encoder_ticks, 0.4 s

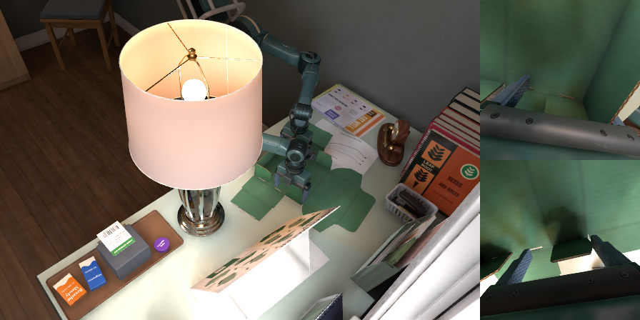R joints 90 11 -90 37 -91 87 -70, 645 -158 35, 5 0 -100, 99 10 5, 106. L joints 87 13 -90 74 -92 89 -21, 517 24 15, 0 -1 -100, -99 -15 0, 104. Torso joints 219. Base. Camera 1052 -916 1136, -43 50 -75, 72 70 5
3069,2178,1021,2472,1011,3038,1252,106,3040,2192,1024,2886,1002,3056,1814,104,219,0,0,2048

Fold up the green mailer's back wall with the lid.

3093,2190,1027,2497,1025,3084,1265,99,3017,2180,1021,2846,1027,3064,1785,102,218,0,0,2048
